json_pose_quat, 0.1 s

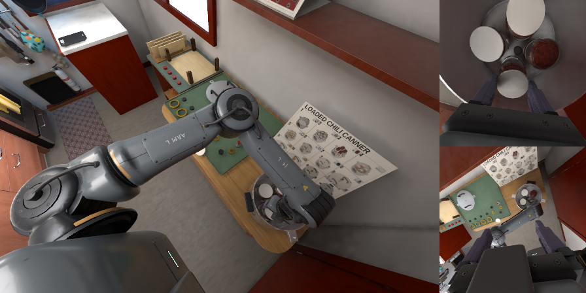R 450 -13 747, 16 11 -98, -31 -94 -16, 94. L 391 -78 126, 0 0 -100, 14 -99 0, 63. Base. Head 47 63. Camera 203 46 789, 31 33 -89, 73 -68 0
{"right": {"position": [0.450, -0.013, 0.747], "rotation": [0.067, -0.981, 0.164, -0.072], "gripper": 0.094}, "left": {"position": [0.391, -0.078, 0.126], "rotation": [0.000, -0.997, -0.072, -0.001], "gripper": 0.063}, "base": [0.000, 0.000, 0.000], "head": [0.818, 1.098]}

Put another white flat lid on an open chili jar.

{"right": {"position": [0.450, -0.013, 0.746]}, "left": {"position": [0.392, -0.077, 0.122], "gripper": 0.053}}
